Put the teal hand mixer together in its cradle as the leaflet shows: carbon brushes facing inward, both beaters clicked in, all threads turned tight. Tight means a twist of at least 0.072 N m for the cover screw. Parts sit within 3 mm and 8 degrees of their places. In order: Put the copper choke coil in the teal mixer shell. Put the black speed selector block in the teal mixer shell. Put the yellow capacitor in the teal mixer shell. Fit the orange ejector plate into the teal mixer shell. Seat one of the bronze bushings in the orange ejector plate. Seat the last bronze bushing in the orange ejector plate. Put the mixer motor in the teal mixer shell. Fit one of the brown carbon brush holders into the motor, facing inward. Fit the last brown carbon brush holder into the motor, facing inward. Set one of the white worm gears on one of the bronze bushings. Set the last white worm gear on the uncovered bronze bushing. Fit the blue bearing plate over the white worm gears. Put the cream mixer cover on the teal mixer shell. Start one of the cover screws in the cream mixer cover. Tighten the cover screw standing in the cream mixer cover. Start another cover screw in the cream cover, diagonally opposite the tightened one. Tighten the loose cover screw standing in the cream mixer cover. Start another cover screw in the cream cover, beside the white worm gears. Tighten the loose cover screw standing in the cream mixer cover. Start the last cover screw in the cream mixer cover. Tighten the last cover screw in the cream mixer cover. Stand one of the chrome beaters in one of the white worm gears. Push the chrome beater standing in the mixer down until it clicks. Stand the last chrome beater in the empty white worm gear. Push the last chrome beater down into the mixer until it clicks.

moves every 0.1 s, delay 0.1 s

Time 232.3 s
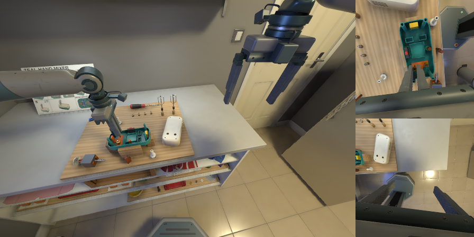C544 R556556327500600500600500499128e633507296 L430612341500600500516500401013e357535298

hold
hold
hold
hold
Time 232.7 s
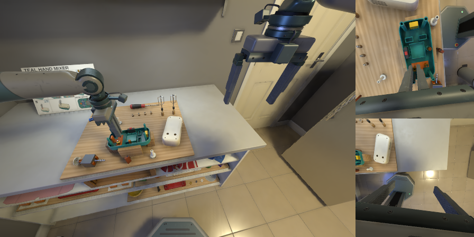C544 R556556327500600500600500499128e633507296 L430612341500600500516500401013e357534298

L500504499
L500508499
L500511499
L500510499
L500508499
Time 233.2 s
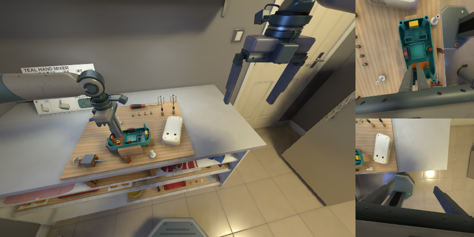C544 R556556327500600500600500499128e633507296 L430615341500600500516500401013e357536298

L500506499
hold
hold
hold
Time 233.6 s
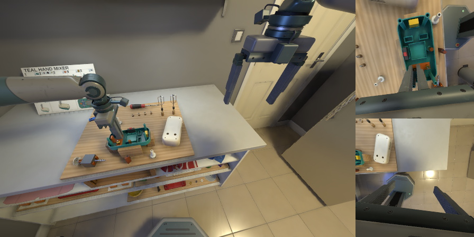C544 R556556327500600500600500499128e633507296 L430616341500600500516500401013e357537298

L500500499500500500510
L500500499500500500507
hold
hold
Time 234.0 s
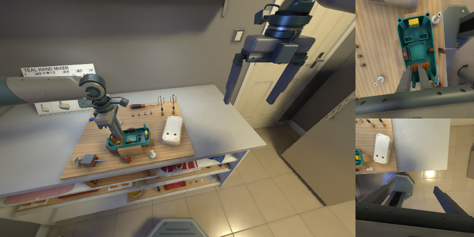C544 R557556327500600500600500499128e633507295 L429617341500600500516500401020e357537298

L500494499
L500485499
L500473499
L501461499
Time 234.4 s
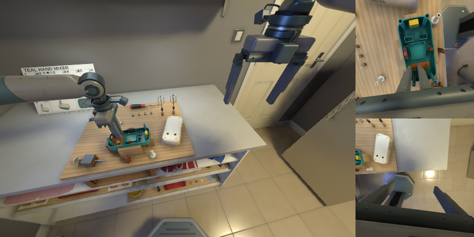C544 R556556327500600500600500499128e633507295 L429613341500600500516500401020e356535298

L499453497500497500500e501478494
L495452493500492500500
L488460488500483500500
L480474482500473500500
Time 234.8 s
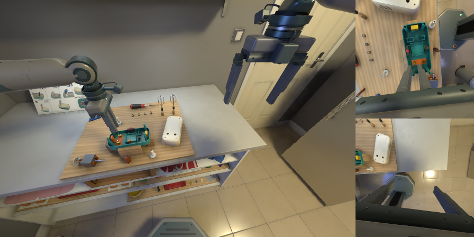C544 R556556327500600500600500499128e633507296 L427598339500600500527500404020e355529294

L472489475500462500500
L466500470500454500500
L462509467499449500540e473513458
L461516466499446500500e473517455
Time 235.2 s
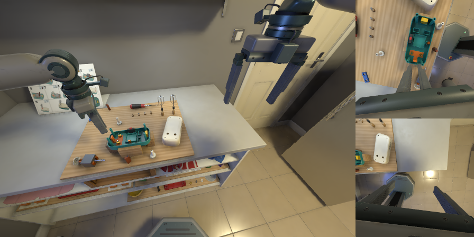C544 R557556327500600500600500499128e633507296 L417598330500600501570500428037e348531283

L461523466499446500500e474521453
L462529466499447500500
L466534469499452500500
L472537473499459500500
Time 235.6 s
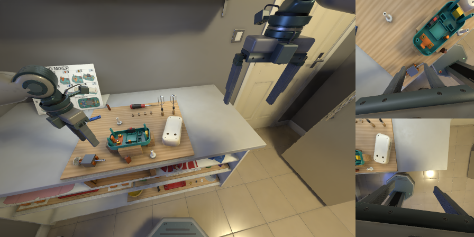C544 R557556327500600500600500499128e633507296 L406606321501600500596499472060e339539267

L479536480500470501500
L486533487500480501500
L493525492500489501500
L497515496
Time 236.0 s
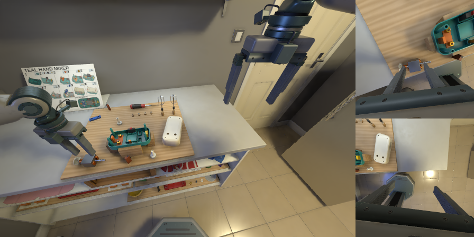C544 R557556328500600500600500499128e633507296 L400618316500600500600500500060e337546260

hold
hold
hold
hold
L501504497500499500500
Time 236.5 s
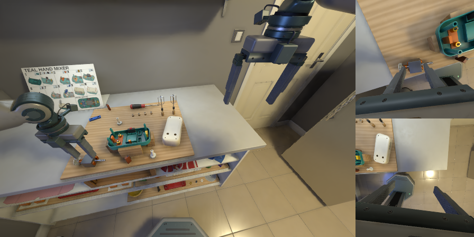C544 R557556328500600500600500499128e633507296 L400619316500600500600500501060e336546259

L502508496
L502512496
L501512498500499500500
L501510499
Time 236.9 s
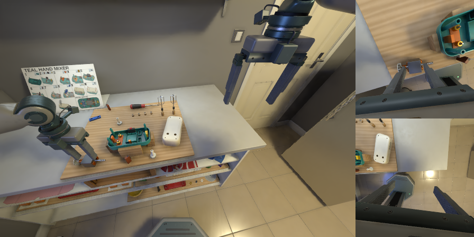C544 R557556328500600500600500499128e633507296 L400622315500600500600500502060e336547260

L501507499
L501504499
hold
L500500499
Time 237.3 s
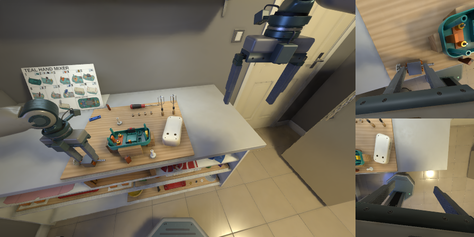C544 R557556328500600500600500499128e633507296 L400625315500600500600500502060e336548260

L500499499500500500460
L500499499500500500460
L501499499500500500460
L501499499500500500490
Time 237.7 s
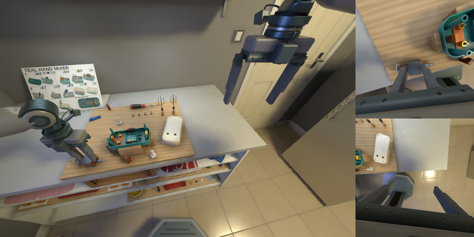C544 R557556328500600500600500499128e633507296 L400625315500600500600500502045e336548260

L501499499500500500490
L501499499500500500490
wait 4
L501489499
L501478499
L502462501501503500500
L505450501501509500500e503484504
L511445504501519500500e505478511
